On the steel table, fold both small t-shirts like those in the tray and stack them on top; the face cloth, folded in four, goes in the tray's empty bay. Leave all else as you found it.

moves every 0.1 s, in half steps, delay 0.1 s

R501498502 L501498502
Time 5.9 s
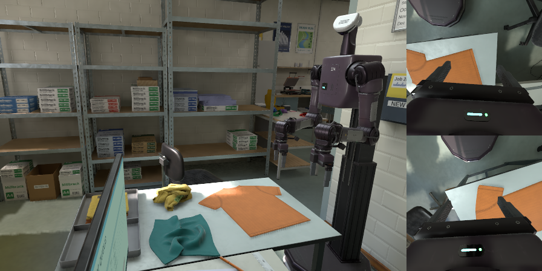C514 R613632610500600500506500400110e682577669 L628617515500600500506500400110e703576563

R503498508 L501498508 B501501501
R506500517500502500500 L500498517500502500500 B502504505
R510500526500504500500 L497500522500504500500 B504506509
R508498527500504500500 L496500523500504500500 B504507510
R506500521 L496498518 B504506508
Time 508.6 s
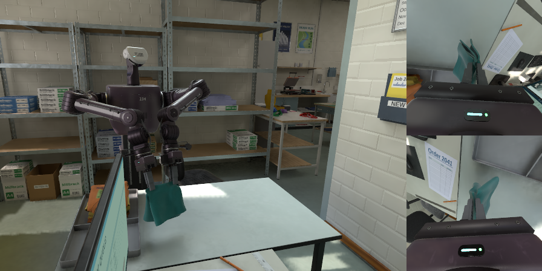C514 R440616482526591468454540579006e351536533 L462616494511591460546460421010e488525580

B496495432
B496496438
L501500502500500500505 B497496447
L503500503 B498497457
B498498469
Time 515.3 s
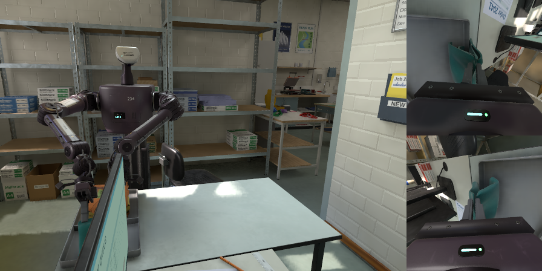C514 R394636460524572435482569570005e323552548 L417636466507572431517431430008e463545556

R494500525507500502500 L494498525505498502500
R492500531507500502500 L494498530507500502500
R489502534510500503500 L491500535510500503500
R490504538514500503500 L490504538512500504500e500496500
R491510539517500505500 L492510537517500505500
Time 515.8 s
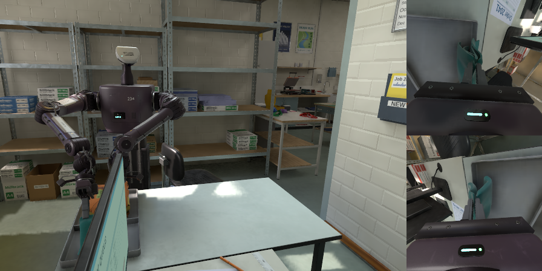C514 R392637467522578441481563575005e319551548 L415637473505577437520437425008e465544556

R490514538517500505500e512498498 L490516538518500504500
R491520535519500506500e512498498 L492520537518500504500
R491522535519500506500e520506497 L492524537519500506500
R491526535521500505500e520508497 L491528535522500507500
R491530535524500506500 L491530533524500506500
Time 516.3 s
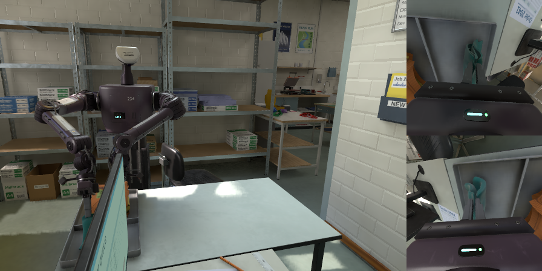C514 R390641476519587454478550584005e320550548 L413642482502586449522450416008e465545556

R493534532526500508500 L493534532525500506500
R493534528526500508500 L495534527526500508500
R494538525524500508500 L494536525526500508500
R495538521524500508500 L496536523524500506500
R496534518524500506500 L496534518521500505505
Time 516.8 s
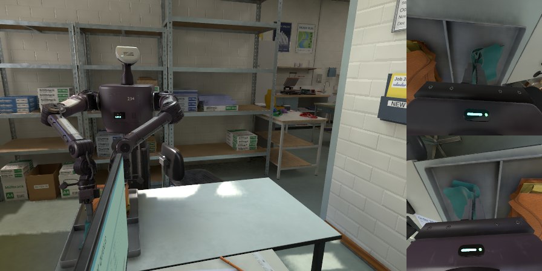C514 R388652484513597478476525594005e331555547 L411652490496596474524475406008e461552555

R497528514518500504500 L497530514519500506500
R496524512514500503500 L497522510515500505500
R497518510510500503500 L499516509510500503500
R498510507505500502500 L500510506507500502500
R498504505503500503500 L499506504
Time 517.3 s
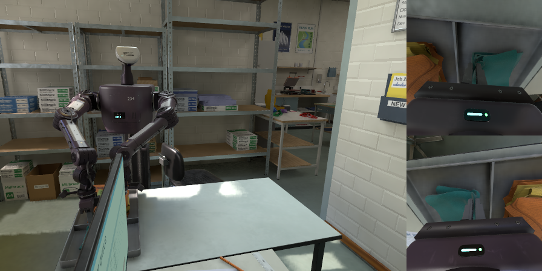C514 R387660486509599492475510596005e342559548 L411659493492599488525490404008e456556555

R498500505 L501502504
hold
hold
L501500502502500499500
hold
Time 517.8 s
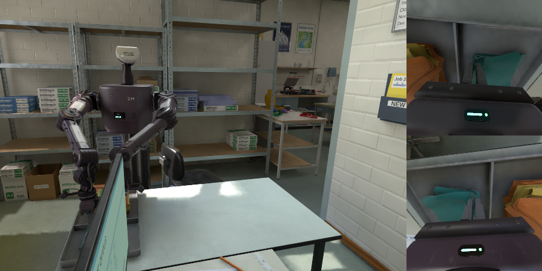C514 R387660487508599493475509596005e343560549 L411660493492599489525491404008e456557555

hold
L499498504
hold
hold
R496500506
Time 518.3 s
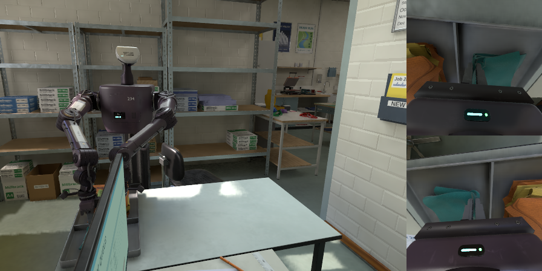C514 R387660487508599493475509596005e343560549 L411660493492599489525492404008e455557555

hold
hold
hold
R498498505500500500523 L501498504500500500521
hold
hold
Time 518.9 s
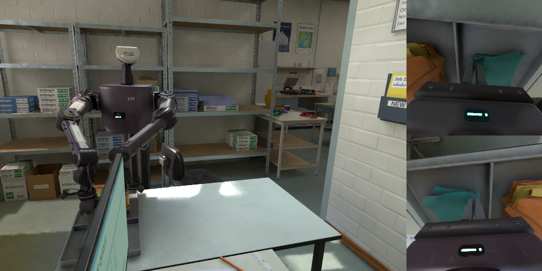C514 R387660487509599493475509596005e343560549 L411660493492599489525491404008e455557555

hold
hold
hold
hold
L499498503
hold
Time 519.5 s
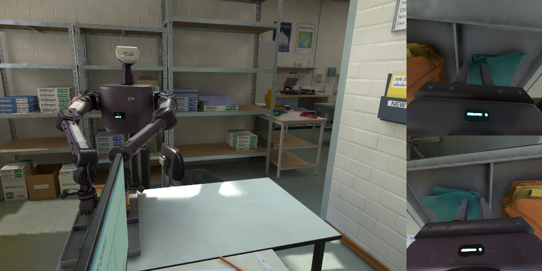C514 R387660487508599493475509596028e343560549 L411660493492599489525492404029e455557555

hold
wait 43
R498496507 L499496504
R498492507 L500492506
R498486505 L500488506
R498476505 L500478506498500501500
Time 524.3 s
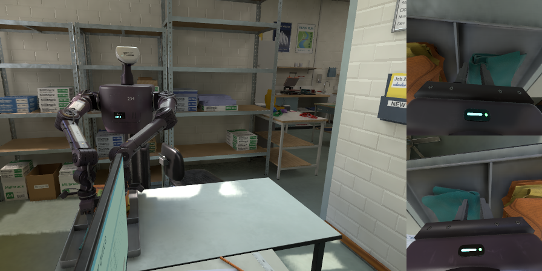C514 R387659487509599493475509596028e341559548 L411659493492599489525492403029e456556555

R496464508497500499500 L501464504497500499500
R496452506497500497500 L503452503496500499500
R494446502495500498500 L503444503494500500500e521468499
R491444499492500496500e464468496 L508444505491500499500e525466504
R483444495489500493500 L518444504489500498500
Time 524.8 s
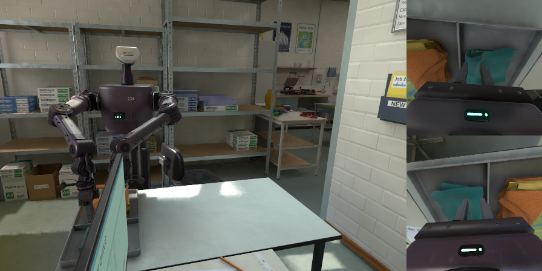C514 R386648487510599489475513596028e331551547 L411648493492599485525487404029e463548556

R478446491489500493500 L525446504487502500500
R475452490489500493500 L527452505487502500500
R480460492492498495500 L525462504489500500500
R483474495495498498500 L516474503494500500500
R490486497497500499500 L509486501
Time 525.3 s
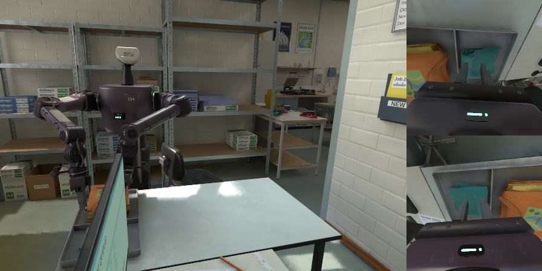C514 R381635485515597480476523594028e318545548 L418635494492596474524477406029e475541559

hold
R499498503 L501498502
hold
hold
hold
hold
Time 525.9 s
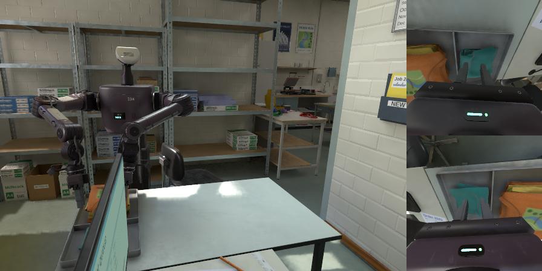C514 R380634484516597480476524594028e318545549 L419634494492596474524476406029e475541560

R501498502
hold
R501498502
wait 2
R501500502498498501514 L501498504
R501500502498496501500 L501498504498500501500
R502498499496494501500 L503496503
R501498497497492503500 L508496504
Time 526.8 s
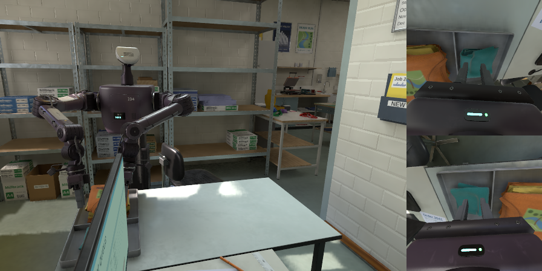C514 R380634484516597479474524594028e318545548 L419634494492596473524476406029e476541560

R503498497496488506500 L510496503501500502500
R504498494494484506500 L510496505499502503500
R505498492492482507500 L511494507499502503500e508494504
R505498490491478510500 L513492506499500504500
R506500487490474512500 L515492507499500504500
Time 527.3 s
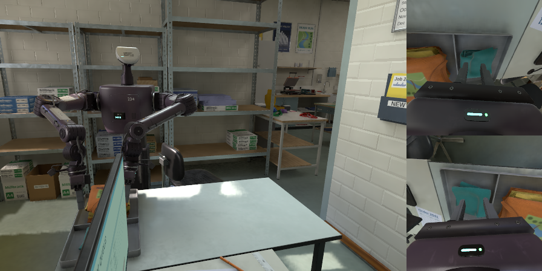C514 R381634481513596476459528587042e322543548 L422633494490596473524476406029e480540562

R506500487488474513500 L516494509499502504500
R508500487487472511500 L517492507499502504500
R508502487488470513500 L518492508499502504500
R508502487488470513500 L516494509499502504500
R510500486488470513500 L518494508499502504500
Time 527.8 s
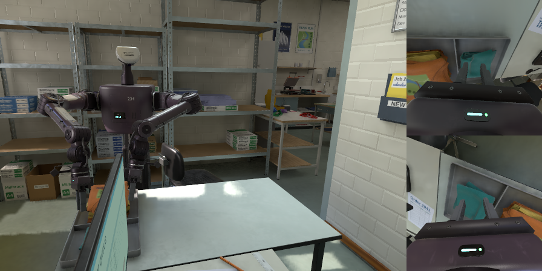C514 R384635477509594468434529569042e327541547 L426632496485595473523477406029e487539565

R507502485488470513500 L516494509499502504500
R508502487488468513500 L515494507498502505500
R506502487488470513500 L515496507498502505500
R508502487488470513500e525498499 L514496510500500506500
R508504487489472510500e525498499 L514496510500500506500
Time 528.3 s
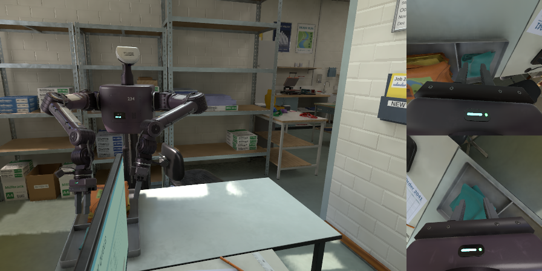C514 R386636472507591460413526543042e332540547 L431631498480594472523477405029e493540570

R508504487489474510500e516512498 L516498509499502504500
R508506487491478510500e513520500 L514498510499502504500
R506510487492480507500e515520499 L512498510499502504500
R508512487492480507500e513524500 L514498510499502504500
R508512487491480510500e515526499 L512498509499500504500
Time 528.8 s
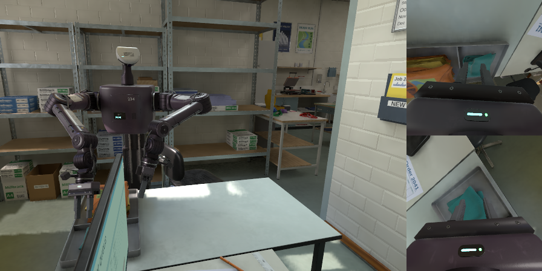C514 R388638468508589455404520522042e334542547 L435631499476593472523478405029e497541573

R507516489491480510500e516526498 L512500510499500504500
R509516488492480507500e515526501 L512498510499502504500e513500512
R508518487492480507500e513532502 L514496510499502504500e513498512
R506520487492480507500e518530502 L512498510499500504500e508500510
R507522489492480507500e518532502 L510500511499500504500
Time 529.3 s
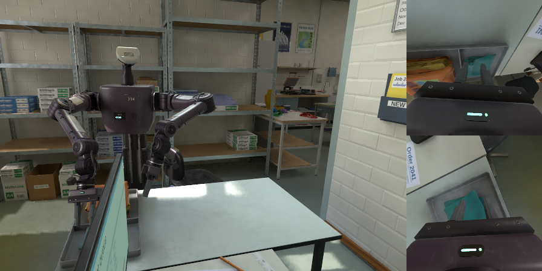C514 R391644463511586449401512499042e338549547 L440630502471591472523479405029e503541579

R507520489492480507500e514534503 L510498511499502504500
R505520490492482507500 L510500511499502504500
R505516492492486507500 L508498510499500504500
R504514494494488506500 L505498509499500503500
R502512495495488504500 L505498507499500503500
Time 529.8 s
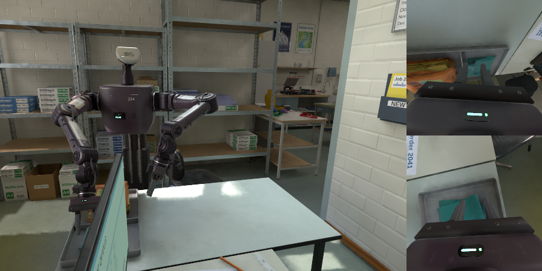C514 R394650460513583446402503482042e341555547 L443631504466590472523479405029e506542583

R501510496497490503500e512528504 L504498505
R501508497496494501500 L502498506
R498504501498496501500 L499498504500502500500
R499502503
L499498503
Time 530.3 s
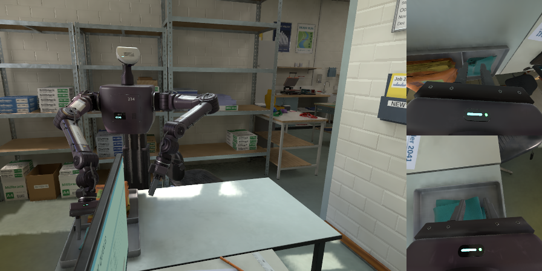C514 R394652458515582445403500475042e342558548 L444631505465589472523479405029e507542584

hold
hold
L499498503
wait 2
R497496503
R495496504
hold
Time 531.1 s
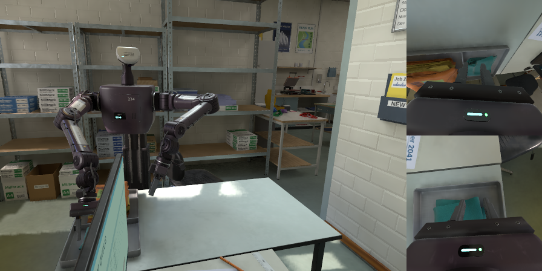C514 R394652458515582445403500475042e341558548 L444631505465590472523479405029e507542584

hold
hold
R499506503
R498514501
R500522500
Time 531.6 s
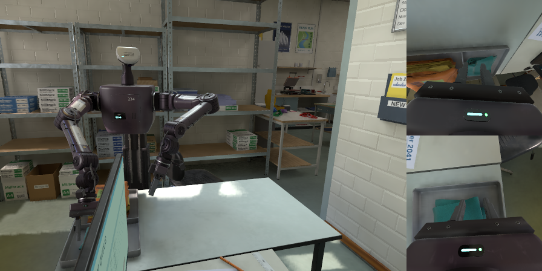C514 R394654458515582445403500475042e343560548 L444631505465590472523479405029e507542584

R499528498498500501500
R500532500
R498530501
R498524501
R496516501
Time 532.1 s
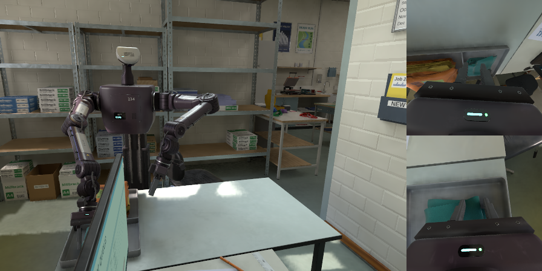C514 R395662457514582444403500475042e348566551 L444631505465590472523479405029e507542584

R497506503
hold
hold
R496500506500500500497
hold
hold
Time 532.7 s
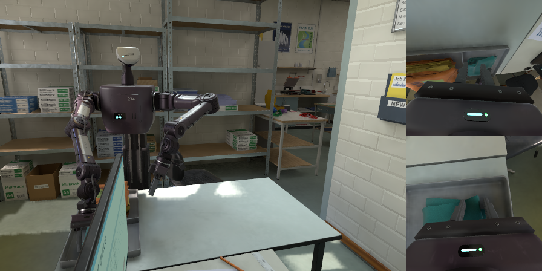C514 R395664456515582444403500475042e350569552 L444631505465589472523479405029e507542584

hold
R496500506500500500497
hold
R496500506501500502497
hold
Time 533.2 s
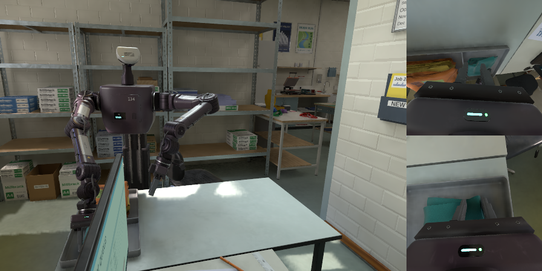C514 R395664456515582444403500475033e351569552 L444631505465590472523479405029e507542584

R496500508500500500497
hold
R494500506500500500497
hold
R496500506501500502497
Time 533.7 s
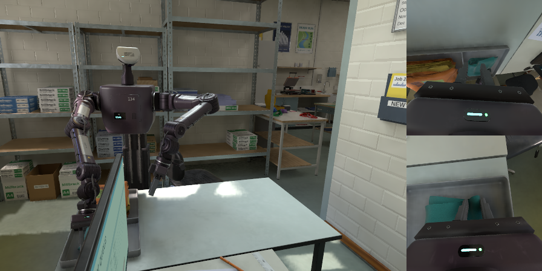C514 R395664456515582444403500475028e350569552 L444631505465589472523479405029e507542584

R496500506
R496500508500500500497
hold
R494500506500500500497
hold
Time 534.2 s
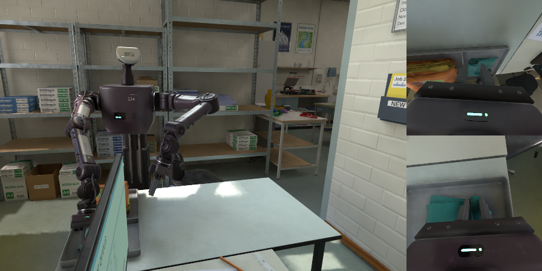C514 R395664456515582444403500475022e350569552 L444631505465589472523479405029e507542584

R496500506501500502497
hold
R496500506500500500497
hold
R494500506502500499497
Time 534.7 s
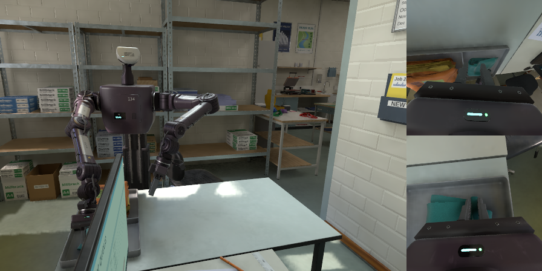C514 R395664456515582444403500474015e351569552 L444631505465589472523479405029e507542584

hold
hold
hold
R496496506501500502496
R495492504501500502505
R494484502500500500505
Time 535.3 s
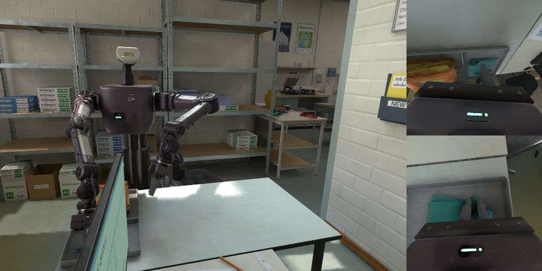C514 R395664456515582445403500474013e351569552 L444631505465590472523479405029e507542584

R496478499
R497472497
R496468495
R495464493
R495464491
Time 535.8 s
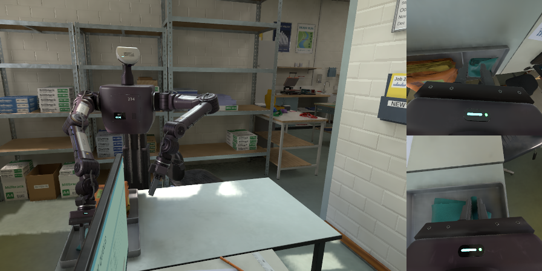C514 R395658454515582445403500474013e349565551 L444631505465590472523479405029e507542584

R495470491
R496478495
R496486501
hold
hold
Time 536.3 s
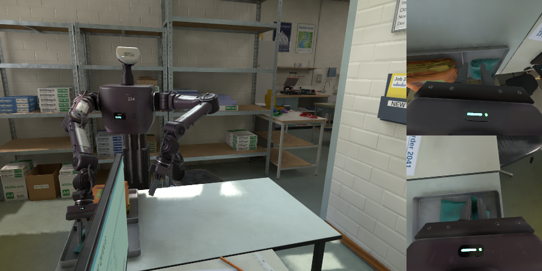C514 R394652452515582445403500474013e349562550 L444631505465589472523479405029e507542584

hold
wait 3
R496498508
hold
hold
hold
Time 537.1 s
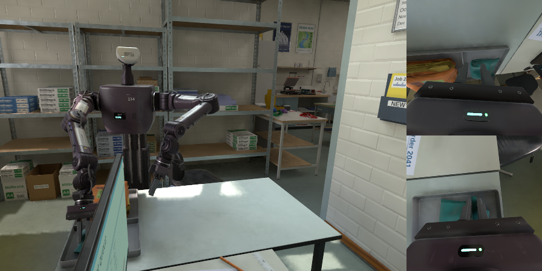C514 R394652452515582445403500474013e348562550 L444631505465590472523479405029e507542584

R496492508
R494486513e484498497
R490478520
R487472528
R489472534
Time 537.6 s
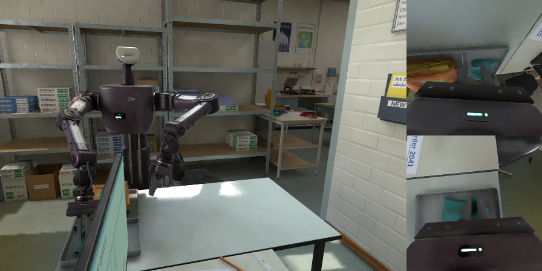C514 R394649455515582445403500474013e343559548 L444631505465590472523479405029e507542584

R490476536
R488480538
R486484539
R485488540
R486490539
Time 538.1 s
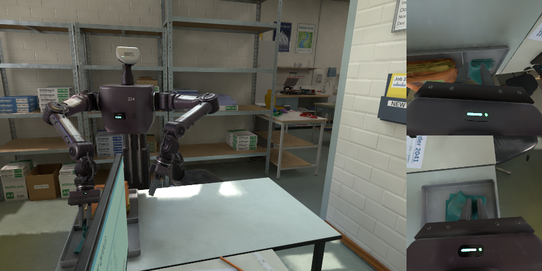C514 R391643465515582445403500474013e330552547 L444631505465589472523479405029e507542584

R489492529
R492496520
hold
hold
hold
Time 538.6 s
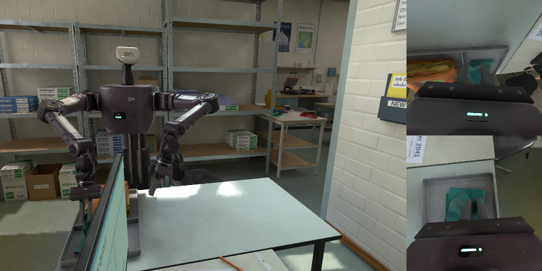C514 R389642470515582445403500474013e324550548 L444631505465589472523479405029e507542584

hold
R497498503
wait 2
R498498501501500496500
R498496501503500490500
R499494503503500484500
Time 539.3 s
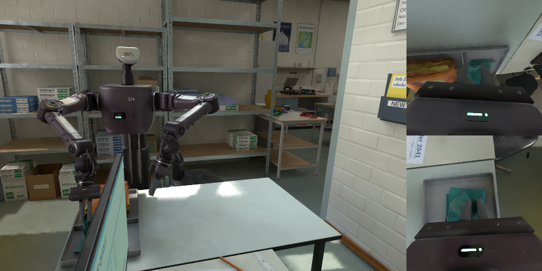C514 R389642470517582445403502475013e323550548 L444631505465589472523479405029e507542584

R503494501505500479500
R501496497508500474500
R502494495508500469500
R505494496507500468500
R505494496509500465500
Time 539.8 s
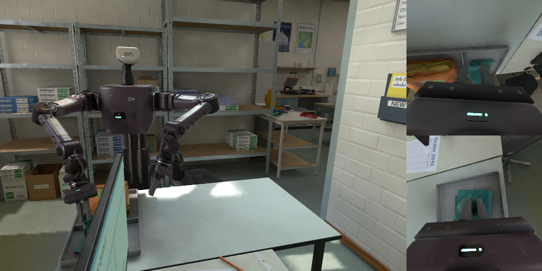C514 R390641469535579450407526476013e315553549 L444631505465589472523479405029e507542584

R504494494509500465500
R503494490506500470505
R503496490506500475500
R503500490506500476500
R507502489506500476500
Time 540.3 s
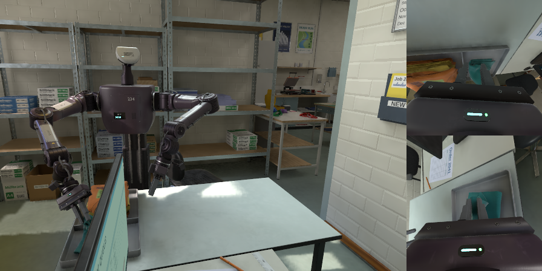C514 R392641466558568455420555479012e309561553 L444631505465590472523479405029e507542584

R509504488506500476500
R509506488504500477500
R506504487503500480500
R507504489504500482500
R504504492503500486500
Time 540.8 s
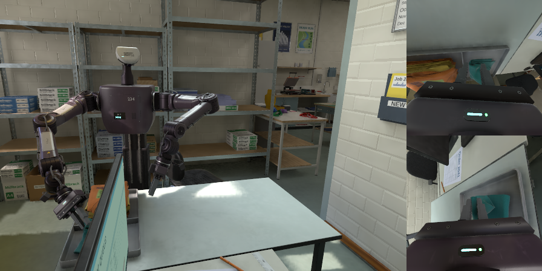C514 R394642461571556459433572482009e314569553 L444631505465590472523479405029e507542584

R501502497502500493505
R500498500
hold
R499498503499500498500
R499498503499500498505
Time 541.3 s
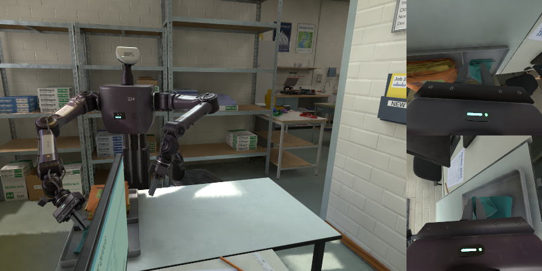C514 R395643461573554459435574482007e315570553 L444631505465590472523479405029e507542584

hold
hold
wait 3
R501498502
hold
hold
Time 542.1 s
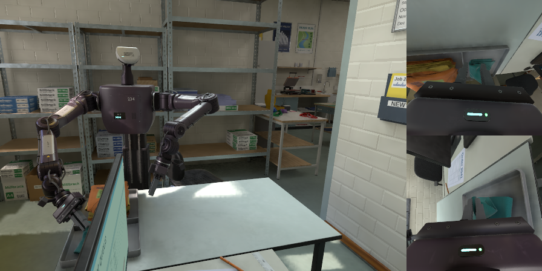C514 R395643460574554459436574482006e315570553 L444631505465590472523479405029e507542584

R499498503
hold
L498498501500500500507
L497500499498502501500
R498496505 L495502498496504501500
R496496506 L494504494492508501500
R494494506 L490506489487512498500
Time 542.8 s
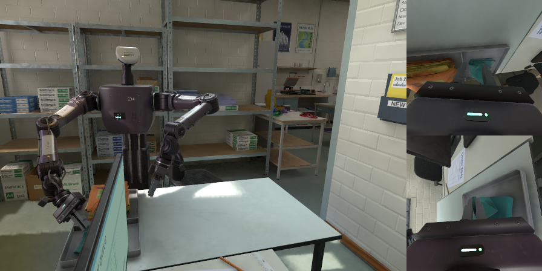C514 R395643461574554459436574482006e315570553 L443631504464589471521477405036e507542584

R493494509 L486510484484516497500
R493494511 L481514477482522498500
R493494511 L480516473478526499500
R491494512 L480516473476526498500
R491494512 L478516474474526499500
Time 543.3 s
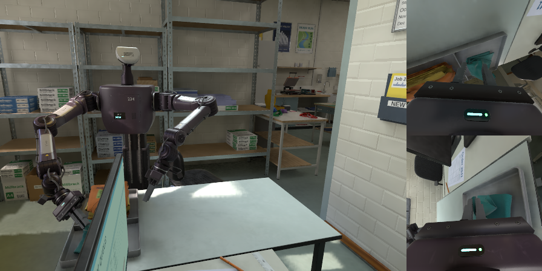C514 R393642463574554459436574482006e311569554 L439636497458583463499459409036e505546581

R492494513 L477516472474528499500
R491494512 L479516471474528499500
R491494512 L480516473476526498500
R491494512 L478516474476526498500
R492494513 L478516474474528499500
